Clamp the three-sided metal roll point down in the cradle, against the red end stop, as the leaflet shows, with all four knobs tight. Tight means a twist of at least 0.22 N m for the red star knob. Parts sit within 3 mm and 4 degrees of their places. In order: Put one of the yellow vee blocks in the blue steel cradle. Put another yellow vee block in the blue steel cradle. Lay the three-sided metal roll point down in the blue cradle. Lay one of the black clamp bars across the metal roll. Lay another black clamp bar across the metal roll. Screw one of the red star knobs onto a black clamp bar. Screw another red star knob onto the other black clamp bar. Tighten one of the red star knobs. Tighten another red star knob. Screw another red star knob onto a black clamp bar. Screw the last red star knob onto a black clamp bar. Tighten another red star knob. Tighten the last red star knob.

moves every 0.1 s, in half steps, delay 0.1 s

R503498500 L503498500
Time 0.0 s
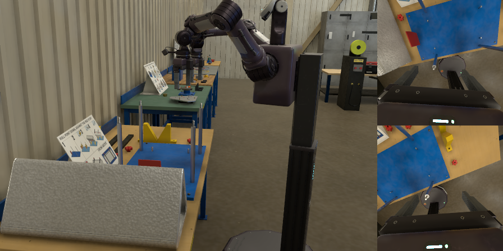C516 R513577767500600500542500591110e586503782 L495569658500600500542500591110e537491595

B504499499
B513497496
L500500503 B524495492
B532493489
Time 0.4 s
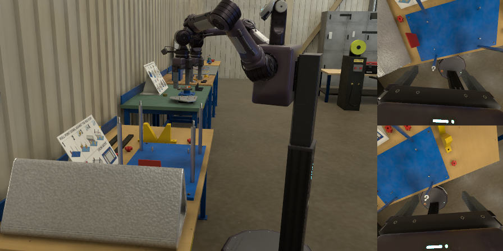C516 R511576771500600500543500590110e582503785 L491568662500600500543500590110e531491600

B534492489
B531492490
R510496497 B524494492
B512497496
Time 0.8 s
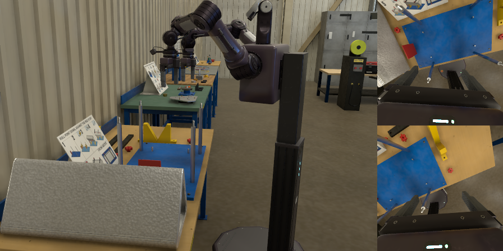C516 R500578785501600500546500589110e575503796 L478569677501600499546500589110e518491611

B506499498
B512498496
B523496493
B531495491
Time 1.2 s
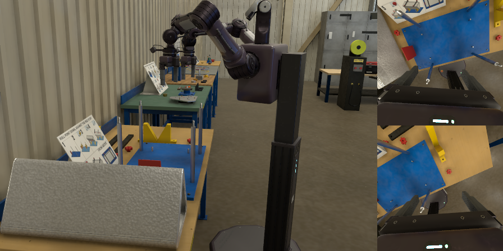C516 R502576786499600501547500588110e574502798 L478568678499600501547500588110e516491613

B535494490
B533494490
B526496492
B514498496
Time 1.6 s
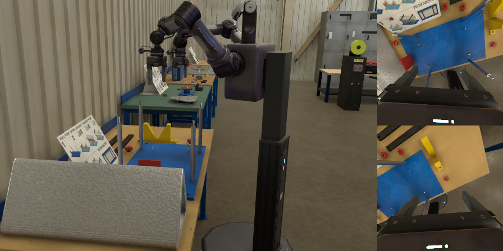C516 R489579801501600499550500587110e565503807 L462570694501600499550500587110e502491626

B506499498
B509499497
B520497494
B530496491
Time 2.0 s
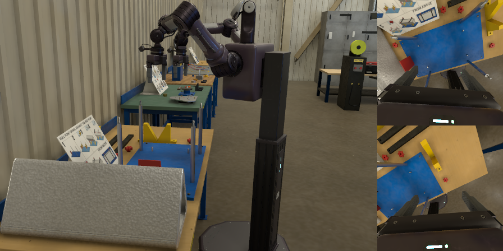C516 R490576802499600501550500586110e563502811 L462568695499600501551500586110e497491628

B536495489
B535496489
B527497492
B516498495
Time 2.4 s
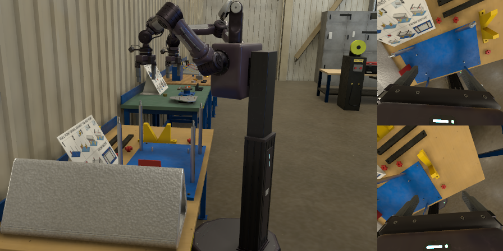C516 R478579817501600499553500585110e554503820 L446570711501600499553500585110e483491641

B506499498
B508499497
B518498494
B529497491
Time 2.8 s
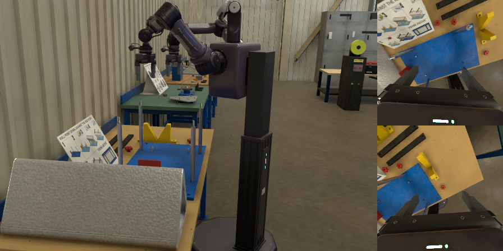C516 R479576818499600501554500584110e553502824 L447568712499600501554500584110e479491644

B535497490
B535497490
B529498491
B519498494
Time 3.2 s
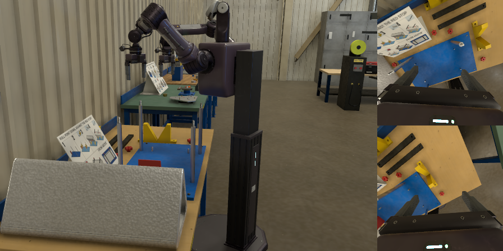C516 R466579834501600499557500582110e542503835 L430570730501600499557500582110e462491659

B509499498
B507500498
B514500495
B525499492
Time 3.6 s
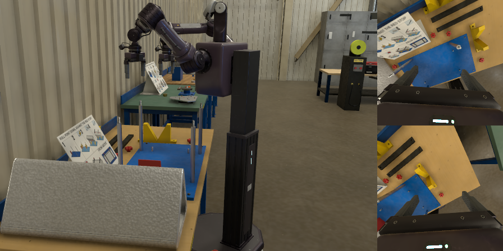C516 R467576835499600500557500582110e541502837 L431568730499600500558500582110e460491660

B534498490
B536498490
B531499491
B522499493
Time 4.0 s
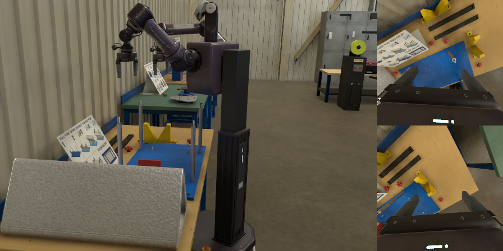C516 R456579848501600500560500580110e532503845 L416570745501600499560500580110e447491673

B511499496
hold
hold
hold
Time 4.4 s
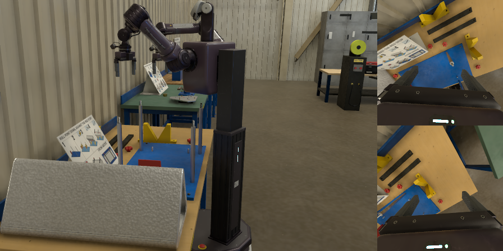C516 R456577850500600500561500580110e531502850 L416568747500600500561500579110e442491676

hold
hold
hold
hold
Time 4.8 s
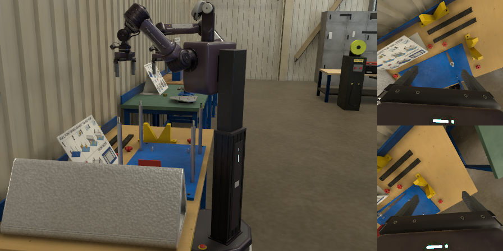C516 R455578851500600500561500579110e530503849 L414569748500600500561500579110e442491678

hold
hold
R504506495500498500460 L492496494502498504466e506494502
R501518491500496500500e495498496 L474494488505496506500e514492491
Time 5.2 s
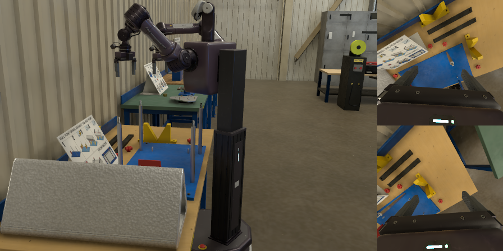C516 R456577850500600500561500580110e530503849 L415569747500600500561500580110e442491677

R504534481500492500500e496494492 L454484474512492511500e515504469
R509550467498488499500e493496492 L441472459517488517500e522510449
R513570452498484499500e489510502 L427462447523486522500e531518434
R513584445498480499500e482530511 L419456441527484524500e539522430
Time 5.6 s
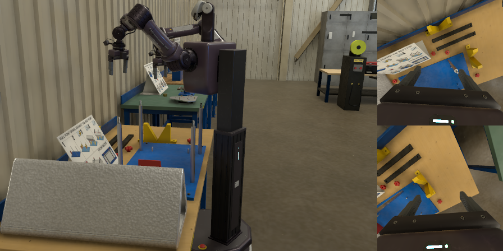C516 R457587845501600500555500584091e530502849 L403564741490599510555497584089e447492669

R514590443498480499500e475546517 L418456440530482524500e532538429
R515592446500480500500 L421460442532482521500e518558429
R516594445500478500500 L426470449531482518500
R517594443502478501500 L433478453530484517500
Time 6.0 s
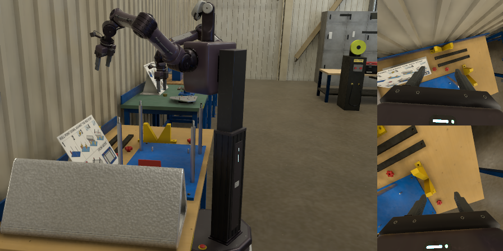C516 R459607833502600500541499591070e526509851 L385556728472591531545484588076e454501652

R519592444500478503500 L441488459529486514500
R519590444500478503500e465544497 L450496463526488512500
R519592444500478503500e458544489 L458504472523490509500
R519592444499480502500 L464510478522494507500
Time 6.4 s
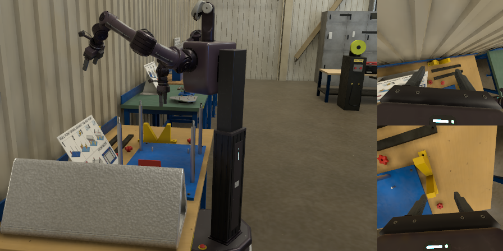C516 R463628820501600501524499597070e519519852 L372554719460579546538469587076e454519642

R517582450499482502500e466564492 L466520482521496505500
R512570457499484502500e471562492 L467530484519496504500
R508550469499490502500e479544492 L471542489518496503500
R507530480499492502500 L474556496516500505500
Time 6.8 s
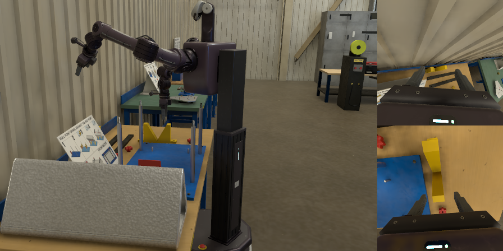C516 R465646809501600500511500599070e511532849 L363560716456570556537457582076e457526638

R504514491 L478574503512504504500
L483588510509506501500
L487600521502510501500
L495608531494514501500
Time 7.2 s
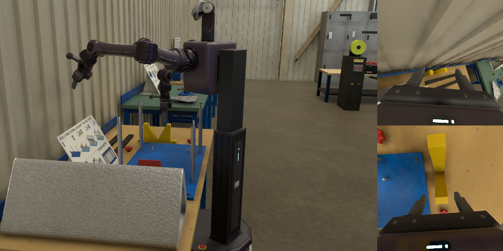C516 R466649807500600500509500600070e509535849 L358577717457564563540451577076e457528637

L503608537488516503500
L508608540482520504500
L514604545475524504500
L518602550468528506500
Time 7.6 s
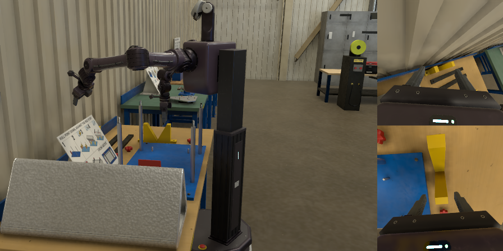C516 R465649807500600500509500600070e509535849 L358602725465570562552460575076e447536641

L520598554464534508500
L520592557460538508500
L519582559455544507500
L520572557452550507500
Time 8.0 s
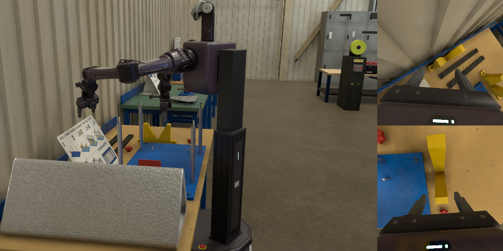C516 R465648807500600500509500600070e509535849 L361624737476584548573484566076e435551652

L520558554452556507500e440536610
L515546551452558505500e444518620
L507532545455558504500e451504625
L504524538459558502500e462496623
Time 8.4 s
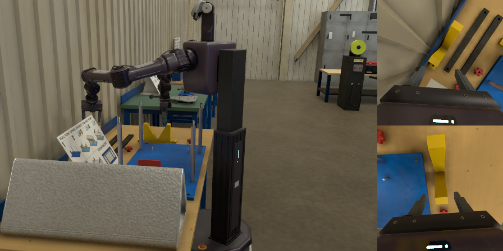C516 R465649807500600500509500600070e509535849 L364637749487597523595505530076e423561675

L499516529464550501500e476492611
L495512521474542501500e483486594
L495508511484530501500e490484565
L495504504492516501500e495494544
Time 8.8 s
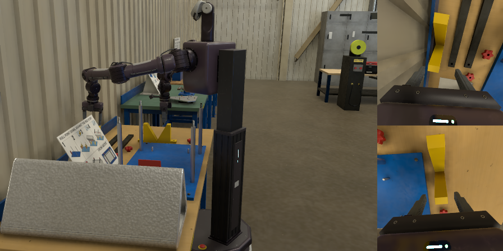C516 R465649807500600500509500600070e509535849 L363641755492600503599509492076e417559697

L499502502497506500500
hold
hold
L504496501499500502500
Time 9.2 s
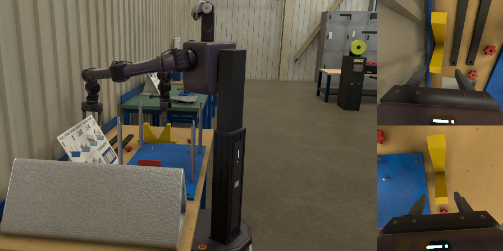C516 R465648807500600500509500600070e509535849 L362642755492600502599508487076e417558701

hold
L504498501500500500500
hold
hold
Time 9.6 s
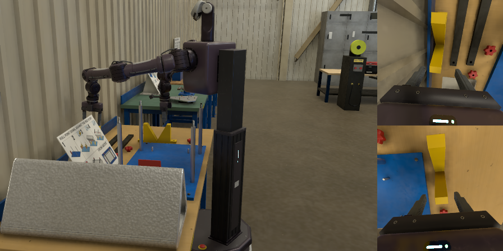C516 R465649807500600500509500600070e509535849 L362642756491600501599509487076e416558701

hold
hold
R504498501 L506496499
R506498502 L508496499
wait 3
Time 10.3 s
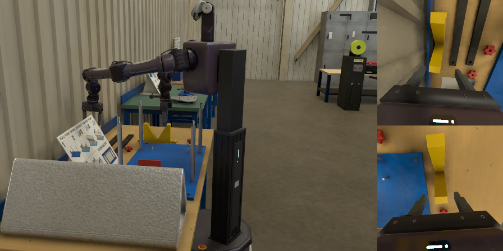C516 R466648808500600500509500600070e510535849 L362641755491600501599509487076e417558701

R502512501e499520502 L500506500
R500526500e497540500 L499518502
R502546501 L496534502
R499560502502500501500 L490544503
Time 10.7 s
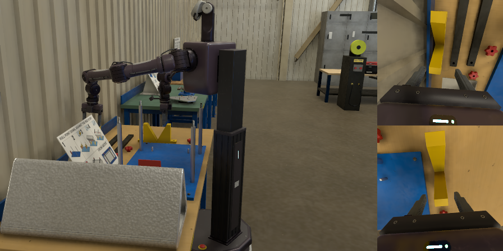C516 R466653808500600500509500600070e510539849 L362645756492600501599509487076e417559702

R499562502e498560496 L490550503
R502558501 L493550502
R503554502 L497546500
R503546500 L500542500
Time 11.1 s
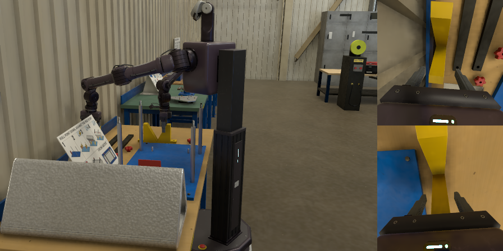C516 R465666808501600500509499600070e509550848 L359656757492600501599508487076e418563709

R503534500 L503540500
R503522500e504522498 L503534500
R503510500 L503522500
L506514499
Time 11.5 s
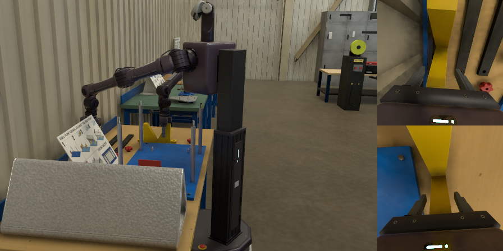C516 R465673808500600500509499600070e508557847 L358665757492600501599508487076e420568716

hold
hold
hold
R503498500500500500460 L506496499500500500460
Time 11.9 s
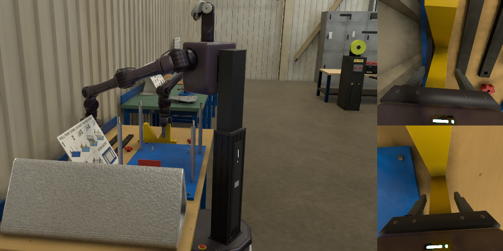C516 R465673808500600501509499600070e508557846 L358667757491600501599509487076e421568717

R502498501500500500460 L506496499500500500460
R502500501499500502460 L507496498500500500460
L507496498
L507496498500500500460
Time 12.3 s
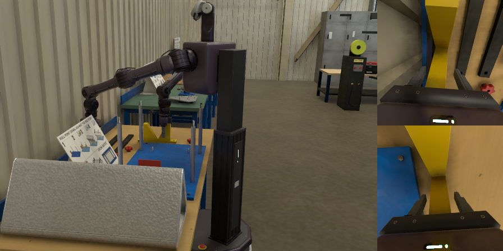C516 R465673808500600500509500600064e509557847 L358667757492600501599508487063e421568717

R503498500500500500460 L506496499500500500460
R503498500500500500460 L507498500499500502460
R503498500500500500490 L506498499500500503490
R503496500500500500490 L506496499499500502490
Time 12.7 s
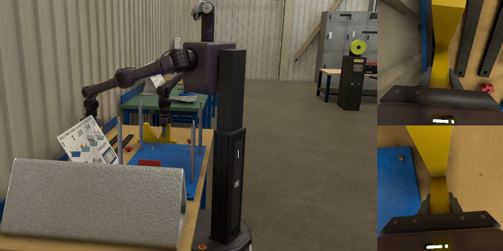C516 R465673808500600500509500600040e509557847 L358666756492600501599508487040e421568717

R503484500500500500490 L508482499500500500490
R502466501 L511466498
R500444500 L514442501
R503430500 L517426500
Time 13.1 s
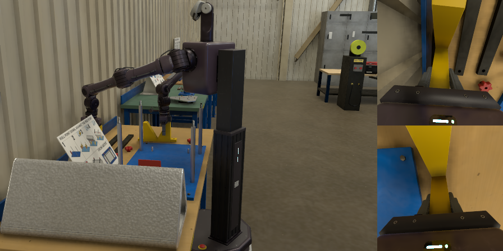C516 R465668808501600500509500600040e509554848 L359661756492600500599508487040e419566711

R504438498 L517434497
R503454500 L513452499
R500476500 L509474501
hold
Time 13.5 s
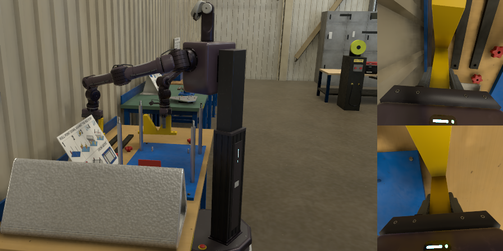C516 R465658808501600500509500600040e511549850 L361652756492600500599508487040e418562705

R502496501
hold
hold
L506490499504500501500
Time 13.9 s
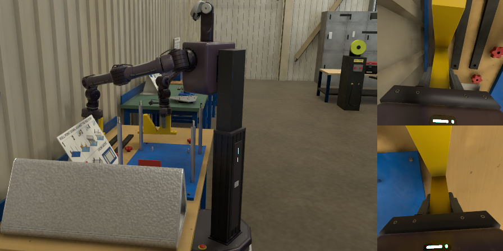C516 R465658808501600500509500600040e511549850 L361652756492600500599508487040e418562705

R503494500 L506492499
hold
R503494500501500506500
R505488504 L504488501
